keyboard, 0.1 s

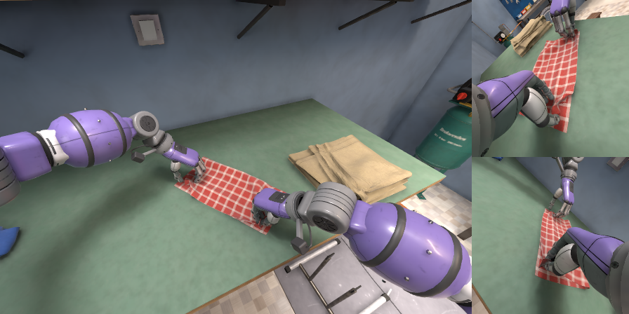R 72 472 267, -7 99 8, -71 -11 70, 0, tips 15 42 123, 21 55 126, 4 56 125, -13 50 122. L -156 470 415, -7 100 0, -99 -7 -12, 35, tips 15 -21 124, 21 -71 125, 4 -71 125, -13 -72 121. Base. Head 8 42. Camera 495, 0 67 74, 100 0 0

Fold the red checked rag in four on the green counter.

L> d3 s3 e1 j1 x1
